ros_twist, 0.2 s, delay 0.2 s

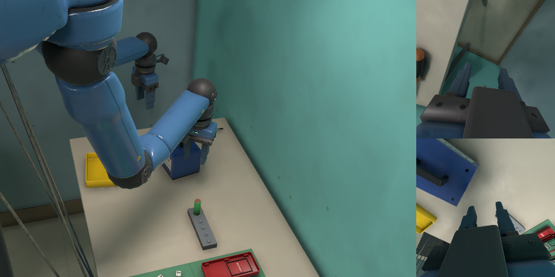R 485 -42 126, 0 0 -100, 58 -82 0, 40. L 561 349 60, 0 0 -100, 2 100 0, 55. Base. Camera -215 -873 1076, 52 58 -63, 79 -61 9

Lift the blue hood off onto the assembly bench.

right_twist: {linear: {x: 0.035, y: 0.190, z: 0.028}, angular: {x: 0.02, y: -0.02, z: 1.33}}
right_gripper: {position: 0.040}
left_twist: {linear: {x: 0.000, y: 0.000, z: 0.000}, angular: {x: 0.00, y: 0.00, z: 0.00}}
left_gripper: {position: 0.055}
cmd_vel: {linear: {x: 0.000, y: 0.000}, angular: {z: 0.00}}
